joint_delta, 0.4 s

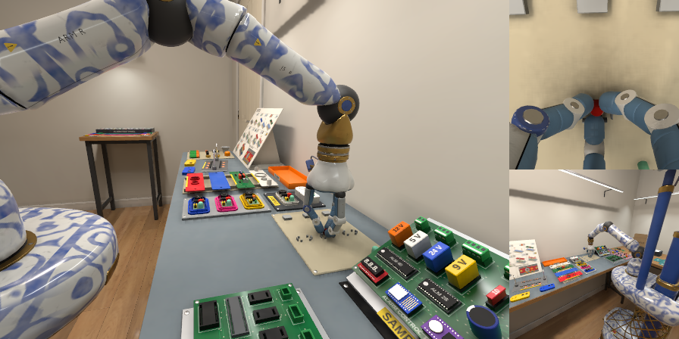R joints -19 53 -24 72 22 59 22, 636 50 21, 1 0 -100, 86 -51 1, 9, tips 0 -10 148, 12 7 147, -12 7 147. Torso joints 521. Base. Camera 378 -347 265, 23 94 -26, 97 -24 2

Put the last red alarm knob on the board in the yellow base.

R493472497500491527504491t500504497i493496496m507496496 B500500500
